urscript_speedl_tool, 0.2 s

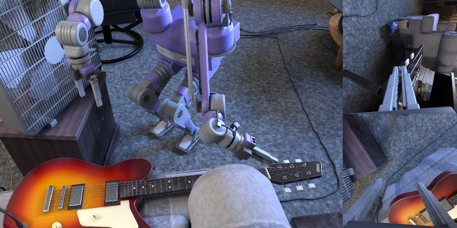R -303 627 791, 0 100 0, 78 0 -63, 80. L 308 798 630, 86 48 -17, 50 -87 5, 6. Camera 828, -3 67 74, 100 4 0

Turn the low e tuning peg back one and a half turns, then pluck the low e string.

speedl(in_tool([0.000, 0.000, 0.000, 0.00, 0.00, 0.00]), a=5) # right
rq_move(0) # right
speedl(in_tool([0.000, 0.000, 0.000, 0.00, 0.00, 0.00]), a=5) # left
rq_move(246) # left
